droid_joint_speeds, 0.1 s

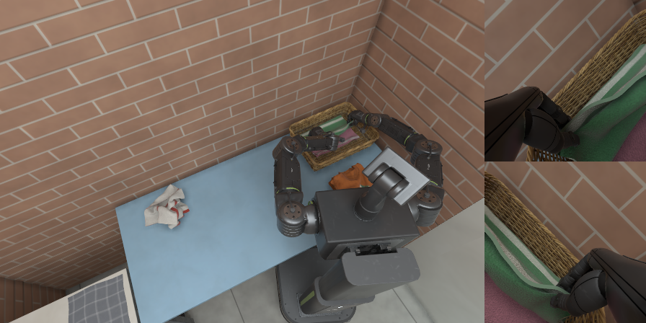R joints 70 37 -91 54 109 -20 -29, 707 -233 105, 23 13 -96, 85 46 26, 4, tips 14 27 105, 17 43 106, 4 44 106, -11 40 103, -24 40 92. L joints 82 -1 -118 67 36 -68 110, 631 -35 106, 25 6 -97, -94 -22 -26, 3, tips 13 -27 106, 18 -43 106, 2 -42 106, -10 -38 102, -23 -40 92. Torso joints 780. Base. Camera -235 327 1328, 53 3 -85, -6 -100 -7

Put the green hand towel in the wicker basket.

[0.04, 0.05, -0.24, 0.11, -0.21, -0.05, 0.33, 1.00, 0.000, 0.000, 0.000, 0.000, 0.000, 0.000, 0.000, 0.000, 0.000, 0.000, 0.000, 0.000, 0.000, 0.000, 0.000, -0.19, 0.00, 0.17, -0.06, 0.10, -0.01, -0.19, 1.00, 0.000, 0.000, 0.000, 0.000, 0.000, 0.000, 0.000, 0.000, 0.000, 0.000, 0.000, 0.000, 0.000, 0.000, 0.000, 0.000, 0.000, 0.000, 0.00]
